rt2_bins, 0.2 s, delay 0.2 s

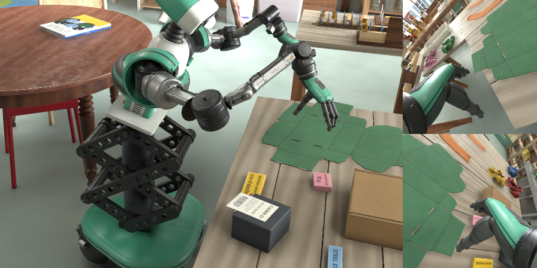R 630 -217 948, -16 -4 -99, 96 -25 -15, 96, tips 15 -12 123, 21 106 124, 4 106 125, -13 107 122, -28 104 102. L 520 257 928, 0 0 -100, -100 0 0, 96, tips 15 12 123, 21 -106 124, 4 -106 125, -12 -107 122, -28 -104 102. Base. Camera 608 -1784 1710, -18 86 -48, 97 23 3

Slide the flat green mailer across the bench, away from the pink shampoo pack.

0 128 128 128 128 128 128 0 128 128 128 128 128 128 128 128 128 128 128 128 128 128 128 144 124 129 130 132 123 0 128 128 128 128 128 128 128 128 128 128 128 128 128 128 128 128 128 128
